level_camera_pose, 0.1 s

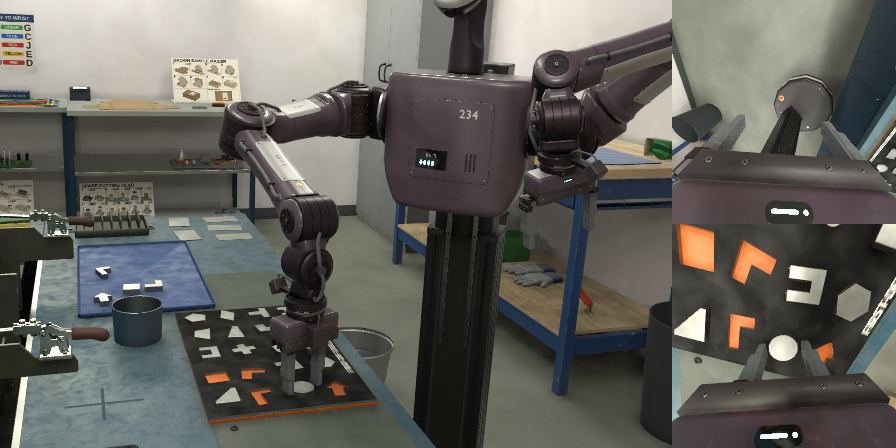R -30 592 1190, 0 100 0, 76 0 65, 49. L 402 341 1296, 17 96 21, -92 23 -32, 110. Base. Camera 621, 1 26 97, 100 -4 0
R493648547500600500576500565049 L601585574517596521408523468110 B500500500

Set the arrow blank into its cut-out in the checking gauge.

R490643551500600500573500568052 L601585574517596520408523468110
